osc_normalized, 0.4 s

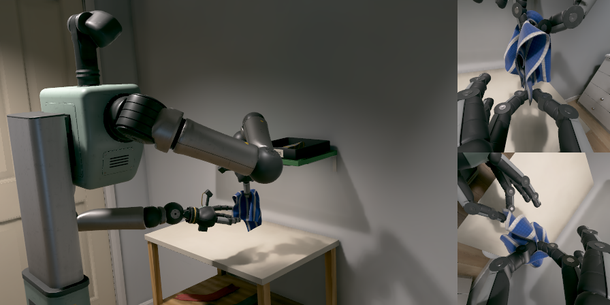R 584 -74 245, 33 33 -89, 61 65 47, 0, tips 0 -5 145, 23 78 145, 0 12 147, -23 77 145. L 531 -59 155, 88 -39 -25, -40 -92 0, 0, tips 0 6 145, 23 -77 145, 0 -6 148, -23 -77 145. Base. Camera -576 -1282 701, 66 73 -18, 74 -67 -6

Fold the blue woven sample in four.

[0.000, 0.000, 0.000, 0.000, 0.000, 0.000, 0.77, 0.000, -0.245, 0.072, 0.000, 0.125, -0.071, 0.000, 0.271, 0.114, 0.000, 0.103, -0.057, 0.000, 0.000, 0.000, 0.000, 0.000, 0.000, 1.00, 0.000, 0.000, 0.000, 0.000, 0.000, 0.000, 0.000, 0.000, 0.000, 0.000, 0.000, 0.000, 0.000, 0.000, 0.000]
